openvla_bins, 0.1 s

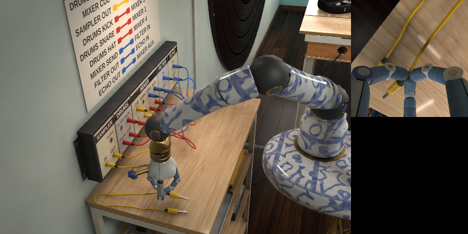R -35 236 1198, 5 83 56, 11 -56 82, 1, tips 0 -12 133, 7 4 132, -4 3 134. Base. Camera 896, -5 -83 -56

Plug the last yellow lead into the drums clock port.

128 125 127 128 128 128 0 128 128 128 128 128 128 128 128 128 128 128 128
